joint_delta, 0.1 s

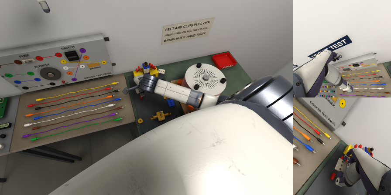R joints 6 35 -31 104 3 -66 53, 494 -251 835, 0 -1 -100, 98 -22 1, 23, tips 16 21 107, 17 73 107, 7 44 63, -10 42 57, -22 42 51. L joints 99 7 -69 76 59 -98 61, 624 -35 1321, 0 0 -100, -100 0 0, 96, tips 15 12 123, 21 -106 124, 4 -106 125, -13 -107 122, -28 -104 102. Torso joints 828. Base. Head -34 60. Camera 105 -37 1522, 41 -28 -87, -56 -83 0

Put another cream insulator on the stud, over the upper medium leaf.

R417544515608472465552485t501515495i502486495m500500500r500500500l500500500 B500500500 E499499
